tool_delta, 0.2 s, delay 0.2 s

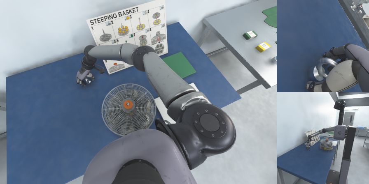R -296 626 330, 0 100 0, -83 0 -55, 45, tips 13 12 104, 18 69 105, 4 72 105, -10 67 102. Base. Head -24 67. Camera 646, 0 92 39, 100 0 0

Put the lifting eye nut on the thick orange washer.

R500500504500500500487t500505500i500491500m500491500r500493500 B500500500
